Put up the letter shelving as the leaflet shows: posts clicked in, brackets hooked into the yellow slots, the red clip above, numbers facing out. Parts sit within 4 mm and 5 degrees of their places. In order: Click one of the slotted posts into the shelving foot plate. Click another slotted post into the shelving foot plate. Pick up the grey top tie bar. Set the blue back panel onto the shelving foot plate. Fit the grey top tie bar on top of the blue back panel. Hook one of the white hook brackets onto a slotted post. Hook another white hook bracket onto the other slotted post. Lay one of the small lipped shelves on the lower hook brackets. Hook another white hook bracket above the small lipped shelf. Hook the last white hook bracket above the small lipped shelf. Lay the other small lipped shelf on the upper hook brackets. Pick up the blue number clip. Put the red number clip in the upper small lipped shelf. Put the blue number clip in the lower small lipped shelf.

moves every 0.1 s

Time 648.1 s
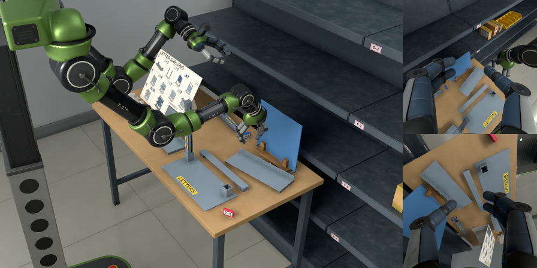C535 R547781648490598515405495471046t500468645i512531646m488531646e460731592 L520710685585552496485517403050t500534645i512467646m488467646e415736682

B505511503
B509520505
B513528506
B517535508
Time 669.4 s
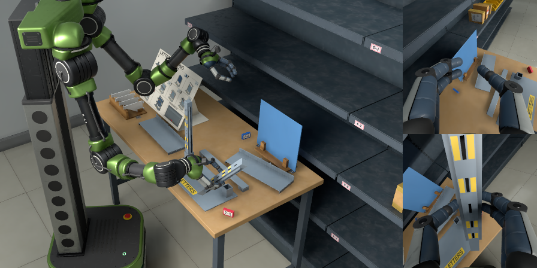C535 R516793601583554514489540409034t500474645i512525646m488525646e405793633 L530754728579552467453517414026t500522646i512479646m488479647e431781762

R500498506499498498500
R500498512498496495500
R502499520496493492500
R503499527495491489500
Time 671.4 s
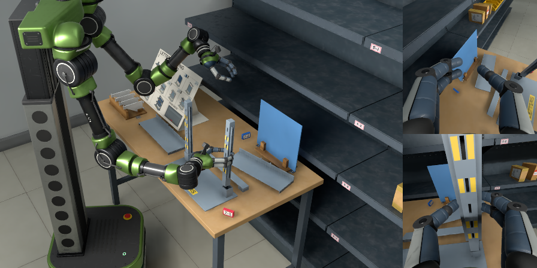C535 R524799645585511551552499414034t500474645i512525646m488525646e408794640 L531755729579552467453517414026t500522646i512479646m488479647e431781762

R499501501
hold
hold
hold
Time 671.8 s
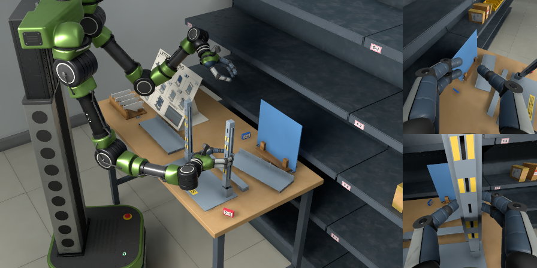C535 R525800645585511551552499414034t500474645i512525646m488525646e408794640 L531755729579552467453517414026t500522646i512479646m488479647e431781762

R499500499502499499500
R500502498503498497500
R500503498
R500504499
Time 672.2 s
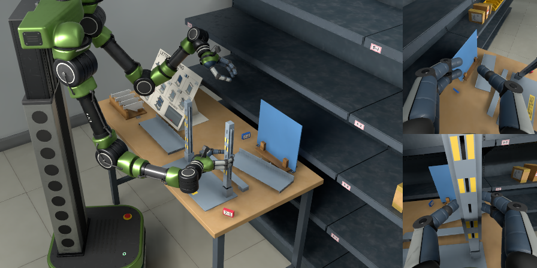C535 R525801645584508553553500415034t500474645i512525646m488525646e409793639 L531755729579552467453517414026t500522646i512479646m488479647e431781762

R499505500500499499500
R499506501
R498507501
R499507501
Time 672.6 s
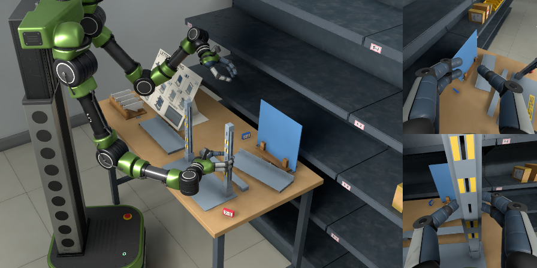C535 R525803645584507554554500416034t500474645i512525646m488525646e410793639 L531755729579552467453517414026t500522646i512479646m488479647e431781762

R499505500
hold
hold
hold
hold
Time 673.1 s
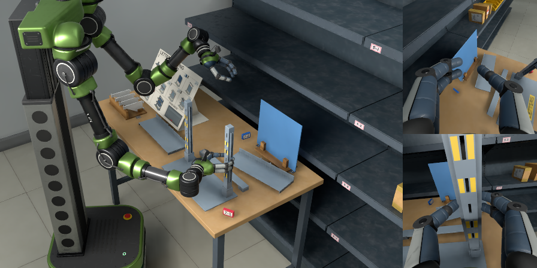C535 R525804645584507554554500416034t500474645i512525646m488525646e410793639 L531755729579552467453517414026t500522646i512479646m488479647e431781762

R498505501
R498511501
R499517501
R499518501
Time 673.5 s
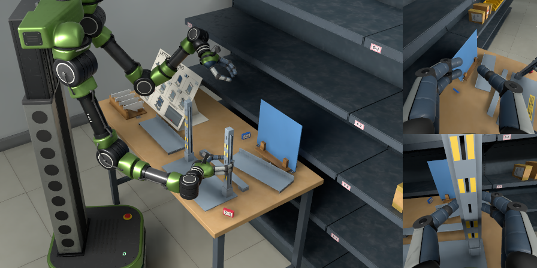C535 R525808645584507554554500416034t500474645i512525646m488525646e410793639 L531755729579552467453517414026t500522646i512479646m488479647e431781762

R499516501
R498515501
R499513500
R499512500
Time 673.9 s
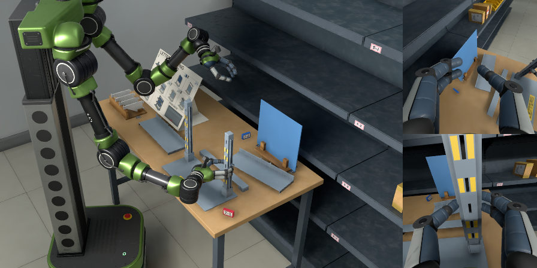C535 R525813645584507554554499416034t500474645i512525646m488525646e411793638 L531755729579552467453517414026t500522646i512479646m488479647e431781762

R499512500
R498515501
R498515501
R499512501
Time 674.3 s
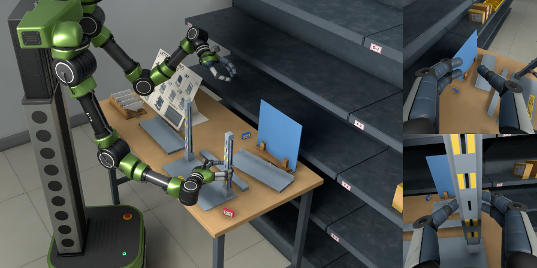C535 R525814645584505553554499416034t500474645i512525646m488525646e412792638 L530754729579552467453517414026t500522646i512479646m488479647e431780762

R499505501t500528488i500478492m500478492
R498498501
R498494501
R498491501
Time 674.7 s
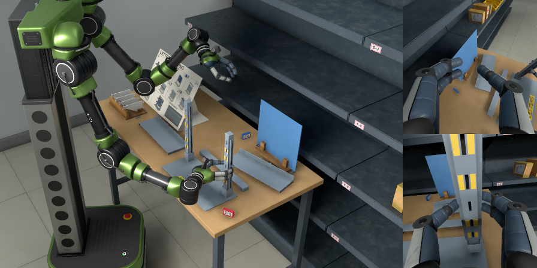C535 R525814645584507553554499416034t500474645i512525646m488525646e411793638 L531755729579552467453517414026t500522646i512479646m488479647e431781762

R498491500
hold
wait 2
R498495501t500521492i500483495m500482494
R499497501t500508498i500494499m500494499
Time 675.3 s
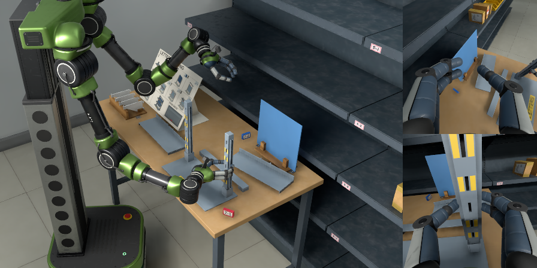C535 R525813645584508553554500416034t500474645i512525646m488525646e410793638 L531755728579552467453517414026t500522646i512479646m488479647e431781762

Rt500499500i500501500m500501500
R498498500t500498500i500502500m500502500
R495497499t500497500i500503500m500503500
R491498496t500497500i500504500m500504500
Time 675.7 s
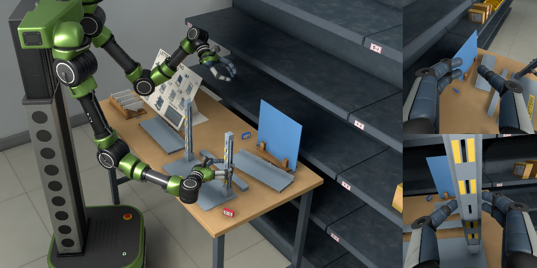C535 R524812645584507553554499416040t500471645i512528646m488528647e411793638 L530754729579552467453517414026t500522646i512479646m488479647e431780762

R485499492t500495500i500505500m500506500
R480500489m500504500
R478500487
R479500488t500499501
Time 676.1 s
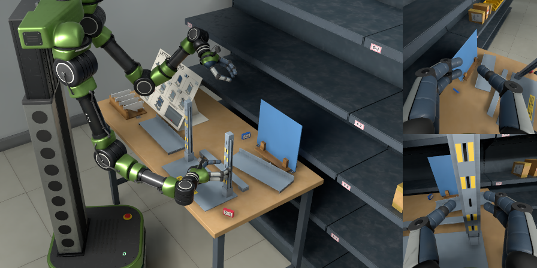C535 R520812642584507553554500416048t500466645i512532646m488532647e407794639 L531755729579552467453517414026t500522646i512479646m488479647e431781762

R485500492
hold
hold
hold
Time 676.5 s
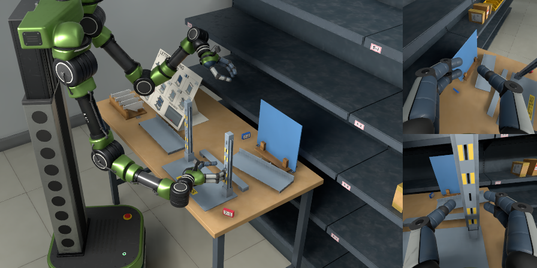C535 R516812639584507553554500416049t500466646i512532646m488532647e405794639 L531755729579552467453517414026t500522646i512479646m488479647e431781762

hold
R497500502500502502500t500503499i500499500m500498499
R495501503500503505500t500507498i500495499m500495499
R492503506500506510500t500503500i500498500m500498500
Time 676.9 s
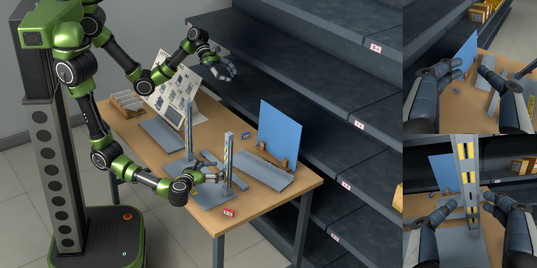C535 R515813640585510552552501415043t500470645i512530646m488530646e404795639 L531755729579552467453517414026t500522646i512479646m488479647e431781762

R490504508500508513500t500499501m500500501
R488505511501510517500i500501501
R487506513501511519500m500501500
R487506516501513520500
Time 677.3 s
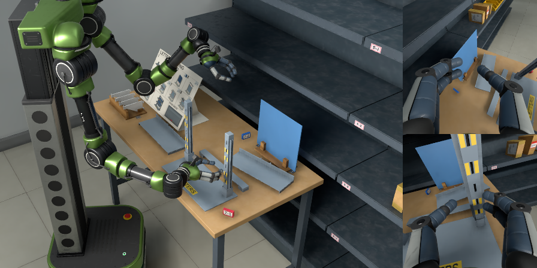C535 R512815643587526543541511410045t500468646i512531647m488531647e397797644 L530755729579552467453517414026t500522646i512479646m488479647e431781762

R487506518501513520500
R489506521501513521500
R491506522500513521500
R495506523500514521500
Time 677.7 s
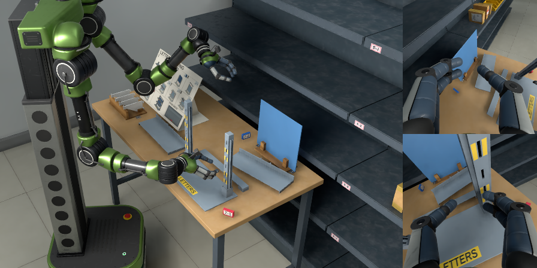C535 R509818649583546530524519405046t500468646i512531647m488531647e388798650 L530755729579552467453517414026t500522646i512479646m488479647e431781762

R497506524500514520500
R500507524501514520500
R502507525501514520500
R505507525501514520500
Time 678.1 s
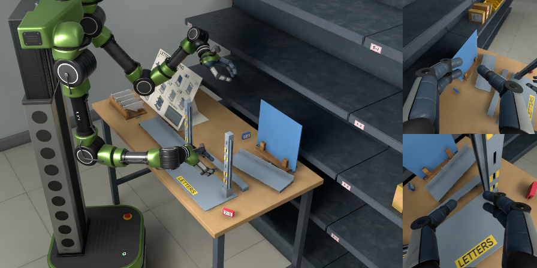C535 R509821657574564518504523403046t500468646i512531647m488531647e385798651 L530755729579552467453517414026t500522646i512479646m488479647e431780762

R507507525501514520500
R509508525502515520500
R510509525502515520500
R510510526502516520500
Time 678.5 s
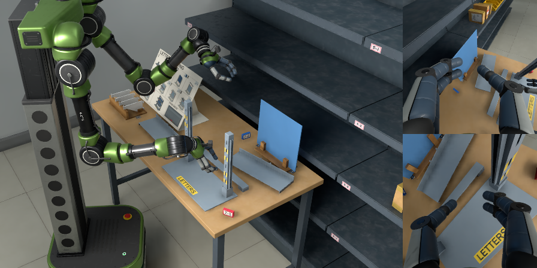C535 R512825664560579508482523404046t500468646i512531647m488531647e389798651 L531755729579552467453517414026t500522646i512479646m488479647e431780762

R511510525502516519500
R511510524502516519500
R512510524502517518500
R512510523502517518500
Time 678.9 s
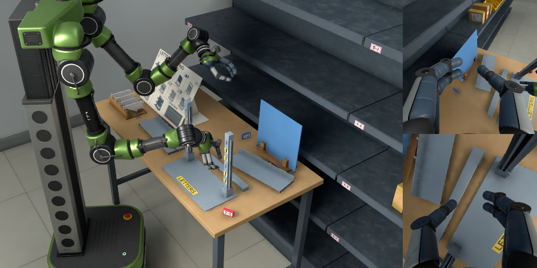C535 R516829672543590501461519410046t500468646i512531647m488531647e398797652 L531755729579552467453517414026t500522646i512479646m488479647e431781762

R511511523502517518500
R511511522503518517500
R511511522503518517500
R510511521502518517500
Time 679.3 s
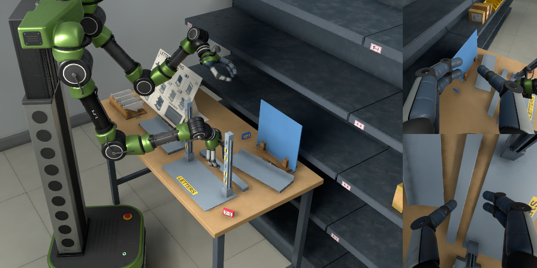C535 R519833679524597497441512420046t500468646i512531647m488531647e409794655 L531755729579552467453517414026t500522646i512479646m488479647e431781762

R510510521502518517500
R509510520501518516500
R508509519501517514500
R506508516501515512500
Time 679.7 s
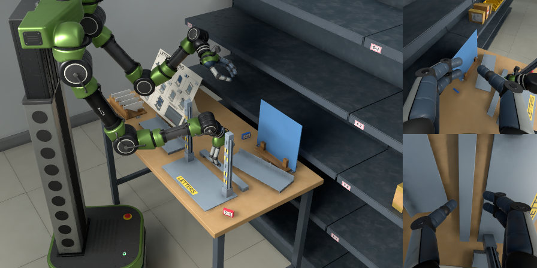C535 R522837685505600495425501434046t500468646i512531647m488531647e420790659 L531755729579552467453517414026t500522646i512479646m488479647e431781762

R504507514501513510500
R503510510501510508500
R501512508500507506500
R500510504
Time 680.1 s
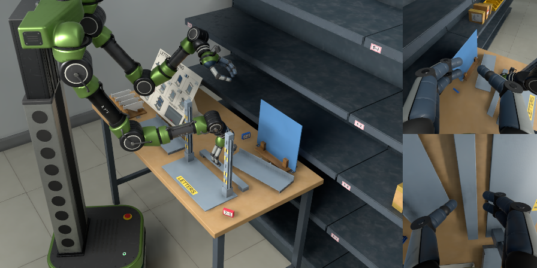C535 R523840688496600496419494442046t500468646i512531647m488531647e426787661 L531755729579552467453517414026t500522646i512479646m488479647e431781762

R499505502500502502500
hold
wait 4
R500500499
hold
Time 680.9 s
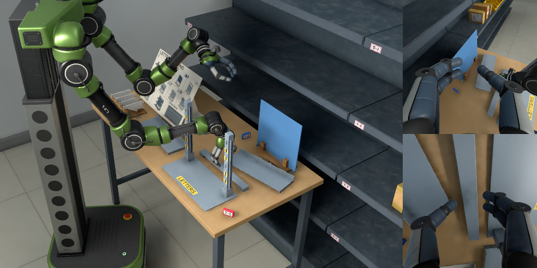C535 R523841689495600496418493443046t500468646i512531647m488531647e427787662 L531755729579552467453517414026t500522646i512479646m488479647e431781762

hold
hold
hold
R499506499500500499500
R499513499
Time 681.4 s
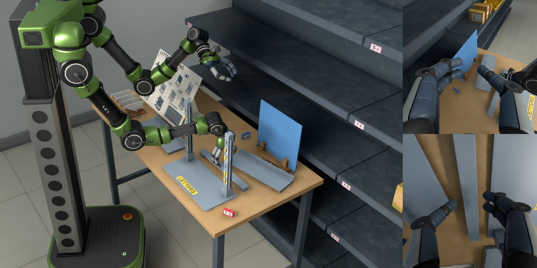C535 R523841688495600496418494443046t500468646i512531647m488531647e427787661 L531755729579552467453517414026t500522646i512479646m488479647e431781762

R498519499
R498520499
R498517499
R498513499
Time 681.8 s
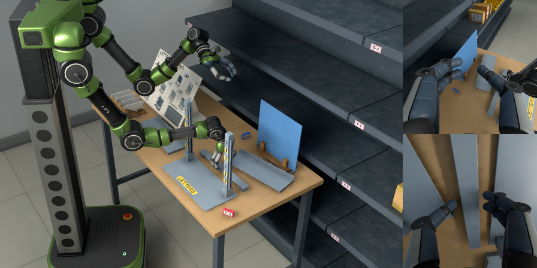C535 R523848688495600496418494443046t500468646i512531647m488531647e427787661 L531755729579552467453517414026t500522646i512479646m488479647e431781762

hold
hold
R499501500
hold
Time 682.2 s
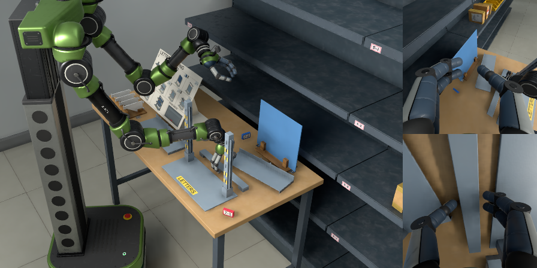C535 R523850688495600496418494443046t500468646i512531647m488531647e427787661 L531755729579552467453517414026t500522646i512479646m488479647e431781762

hold
hold
Rt500506500i500495500m500495500
hold
Rt500506500i500495500m500495500
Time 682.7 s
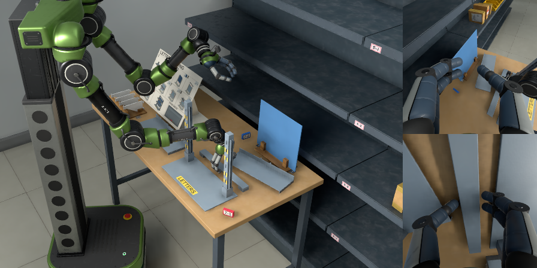C535 R523850688495600496418494443041t500471646i512529647m488529647e427787661 L531755729579552467453517414026t500522646i512479646m488479647e431781762

Rt500506500i500495500m500495500
Rt500506500i500495500m500495500
Rt500501500i500495500m500495500
Rt500506498i500496499m500496499
Rt500518493i500487496m500488496
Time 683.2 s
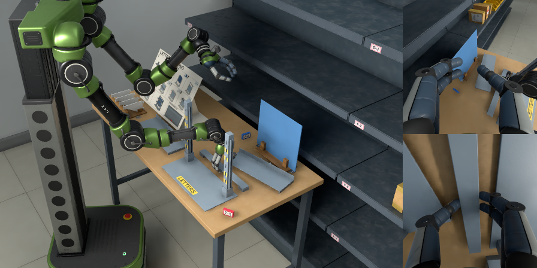C535 R523850688495600496418494443031t500475646i512523647m488524647e427787661 L530755729579552467453517414026t500522646i512479646m488479647e431781762

Rt500528487i500480492m500481493
Rt500530486i500477491m500478492
R499496500i500476491
R499492499m500477491
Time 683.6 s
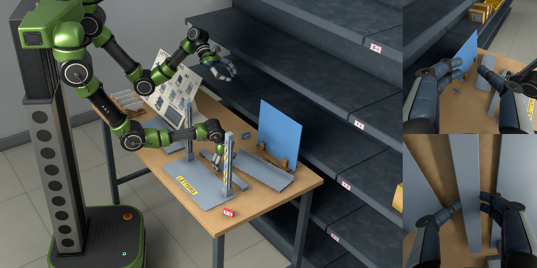C535 R523850688495600496418494443027t500478645i512523647m488523646e427787661 L531755729579552467453517414026t500522646i512479646m488479647e431781762

R499486500
R499478500t500528487
R499473500
R499471500
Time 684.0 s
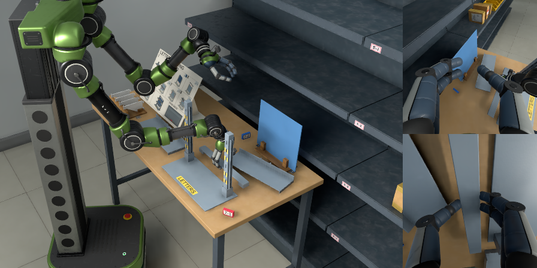C535 R523843688496600496418494443027t500478645i512523647m488523646e426787661 L531755729579552467453517414026t500522646i512479646m488479647e431781762

R499476500
R499484500
hold
hold
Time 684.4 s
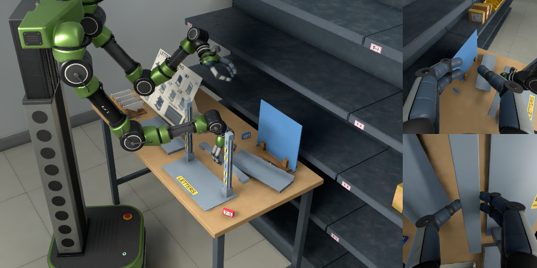C535 R523839688495600496418494443027t500478645i512523647m488523646e426787661 L531755729579552467453517414026t500522646i512479646m488479647e431781762

hold
hold
R500490498
R501480496500499499500
R501465492499499498500
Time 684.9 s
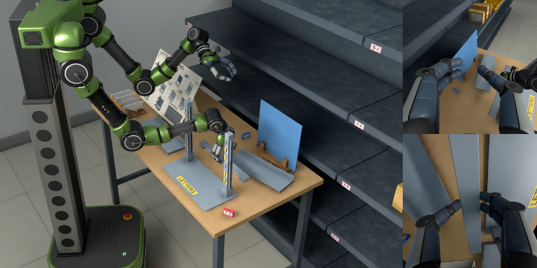C535 R523835687496600496418494443027t500478645i512523647m488523646e427787661 L531755729579552467453517414026t500522646i512479646m488479647e431781762

R501454490499498497500
R500442486498498497500
R500434484498497497500
R500429482498497497500
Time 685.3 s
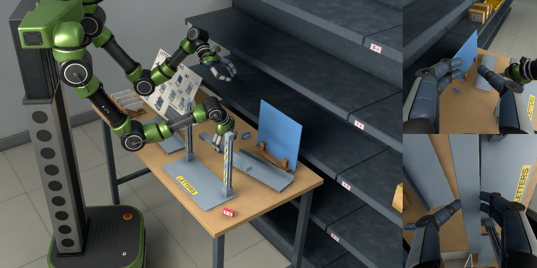C535 R524817683500600494419496441027t500478645i512523647m488523646e428786660 L531755729579552467453517414026t500522646i512479646m488479647e431781762

R500427482498497496500
R500427482498497496500
R500427483498496496500
R499426482497496496500
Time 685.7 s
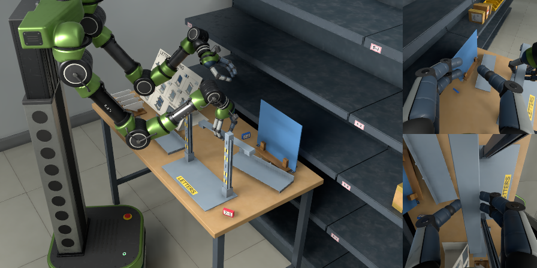C535 R524794677505600492422499438027t500478645i512523647m488523646e433783659 L531755729579552467453517414026t500522646i512479646m488479647e431781762

R497427481497497496500
R493429477497497497500
R488433471498498497500
R482442461498500497500t500527488i500476490
